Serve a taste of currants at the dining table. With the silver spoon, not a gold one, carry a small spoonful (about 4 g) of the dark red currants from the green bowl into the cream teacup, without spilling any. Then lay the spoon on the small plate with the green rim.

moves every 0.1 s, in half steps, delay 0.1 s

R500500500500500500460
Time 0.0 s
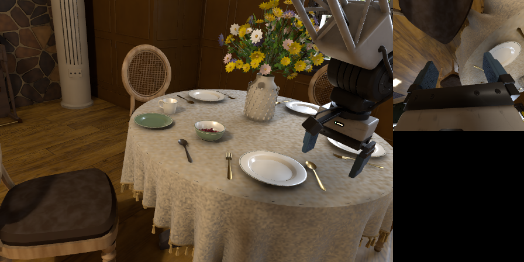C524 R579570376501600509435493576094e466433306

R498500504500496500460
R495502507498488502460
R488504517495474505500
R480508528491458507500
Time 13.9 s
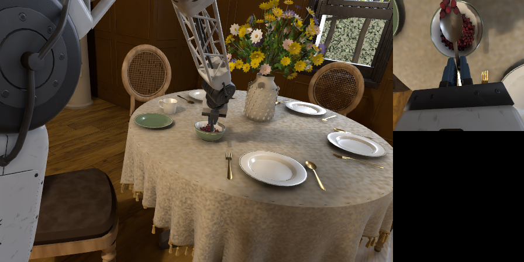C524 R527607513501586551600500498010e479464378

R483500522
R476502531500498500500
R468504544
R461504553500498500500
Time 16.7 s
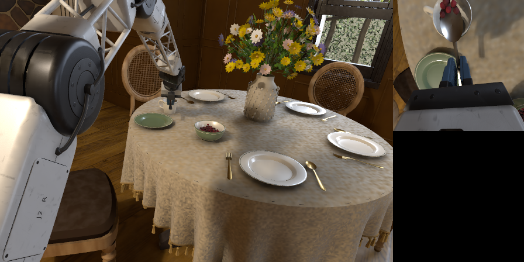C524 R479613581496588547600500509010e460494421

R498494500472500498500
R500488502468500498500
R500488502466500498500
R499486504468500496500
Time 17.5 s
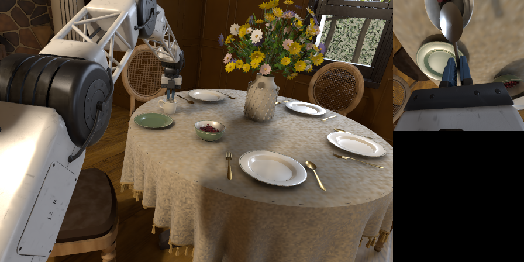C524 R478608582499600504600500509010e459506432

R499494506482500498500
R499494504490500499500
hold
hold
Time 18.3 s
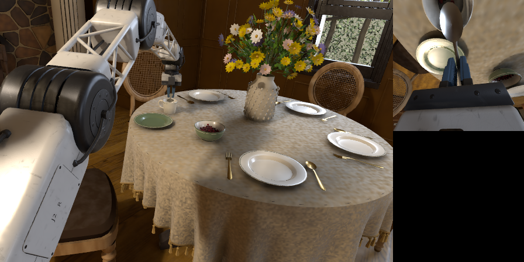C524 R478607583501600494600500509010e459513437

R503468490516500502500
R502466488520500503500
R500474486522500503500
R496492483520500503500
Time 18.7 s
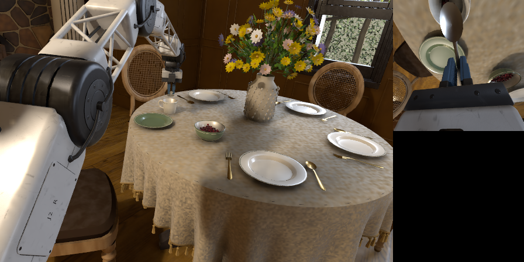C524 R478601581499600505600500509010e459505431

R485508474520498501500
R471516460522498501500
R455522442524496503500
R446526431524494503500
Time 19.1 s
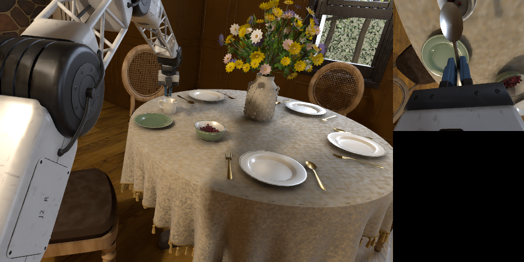C524 R473604572498597524599500511010e456490419

R444526432522496503500
R451526441520496503500
R465524459516496502500
R481528475514498502500e494482487
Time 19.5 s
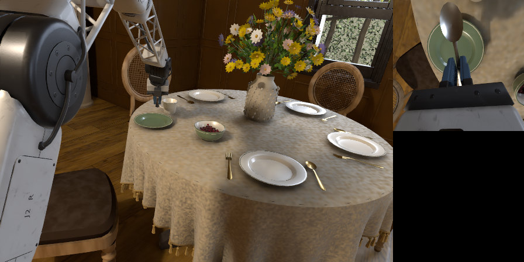C524 R463609560495592538599499514010e452480409

R491544489512500504500
R497558496510500503500
R498562498508500501500
R498556498506500501500
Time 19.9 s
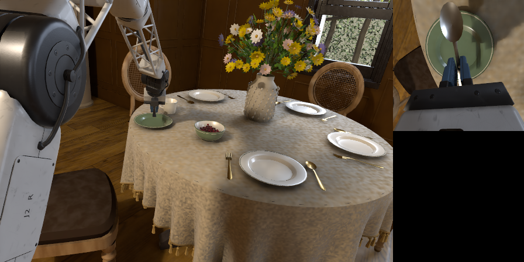C524 R461619558494590544599500514010e452481410

R500542498
R500528500
R500520500
R500518500
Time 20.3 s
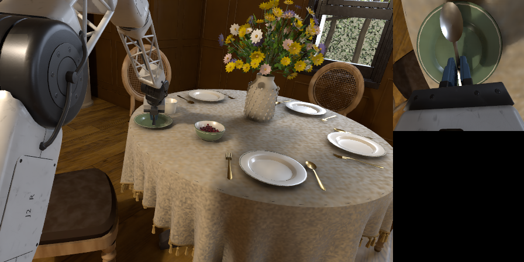C524 R461628558493589546599500514010e452486414

hold
hold
hold
R500502500500500500540
hold
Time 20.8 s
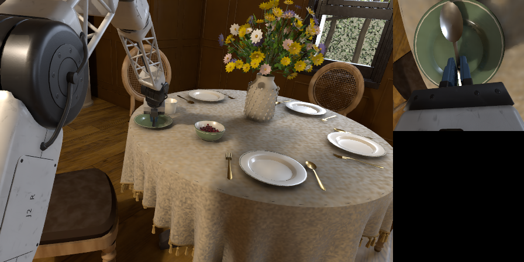C524 R461629558493589546599500514010e453486414

R500500500
hold
hold
hold
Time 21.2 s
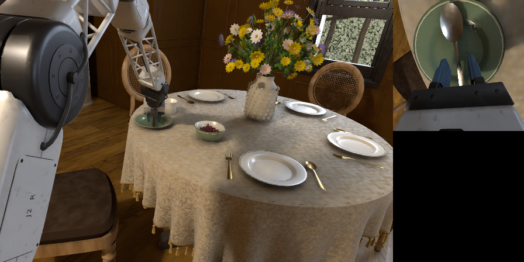C524 R461629558493589546599500514050e453486414

R500494498
R501484496
R501468494
R502452488
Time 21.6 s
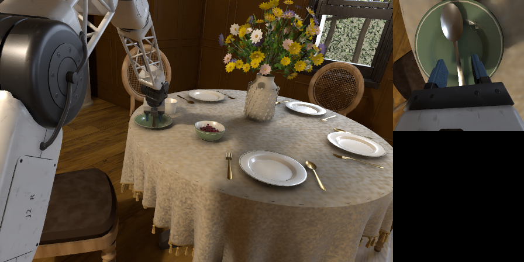C524 R461627558493589546599500514050e453485413

R503434476500500500540
R505420462500500500540
R508418455500500500540
R508430453500500500540
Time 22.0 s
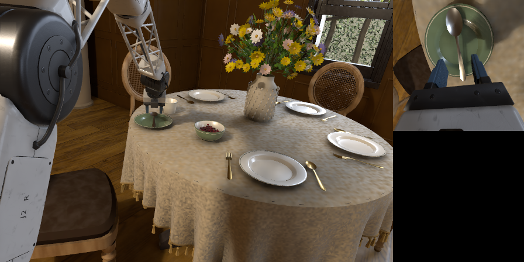C524 R462612551493588546599500514059e452473401

R505450458498498500528
R502466470
R502482482500500500500
hold
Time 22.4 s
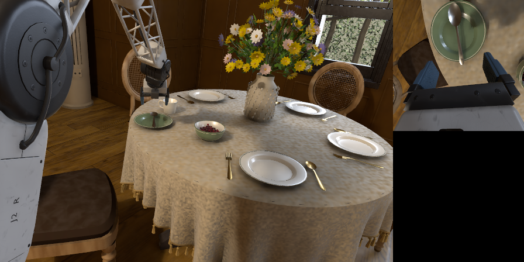C524 R463602544493589546599500515094e452467394

hold
hold
hold
hold
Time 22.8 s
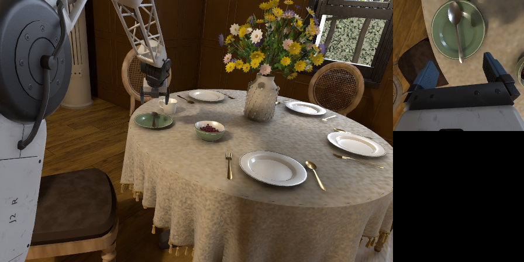C524 R463601543493589546599500514094e452467393

hold
hold
hold
hold
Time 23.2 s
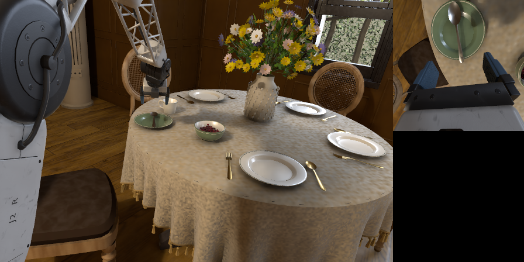C524 R463601543493589546599500514094e452467393

hold
hold
hold
hold
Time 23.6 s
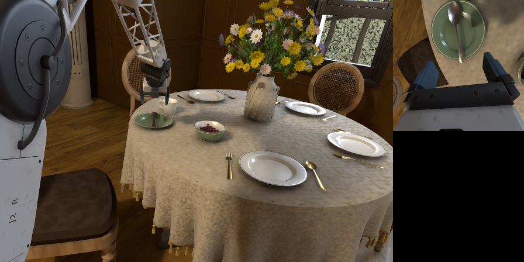C524 R463601543493589546599500514094e452467393

done
